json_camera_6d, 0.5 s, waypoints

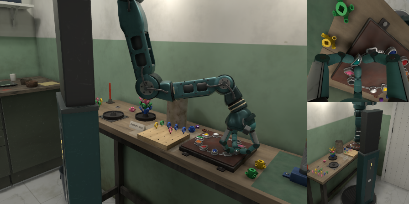R 294 177 793, -2 96 27, -78 -19 60, 25, tips 0 -21 136, 18 10 136, -18 10 136. Base. Camera 1254, 3 -96 -27
{"arm": {"position": [0.294, 0.177, 0.793], "rotation": [-0.627, 0.195, -0.754, -0.779, -0.186, 0.599], "gripper": 0.025, "thumb": [0.000, -0.021, 0.136], "index": [0.018, 0.010, 0.136], "middle": [-0.018, 0.010, 0.136]}, "base": [0.000, 0.000, 0.000]}

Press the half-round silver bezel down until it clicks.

{"arm": {"position": [0.294, 0.167, 0.790], "rotation": [-0.634, 0.193, -0.749, -0.773, -0.188, 0.606], "gripper": 0.018, "thumb": [0.000, -0.016, 0.136], "index": [0.014, 0.008, 0.136], "middle": [-0.014, 0.008, 0.136]}, "base": [0.000, 0.000, 0.000]}
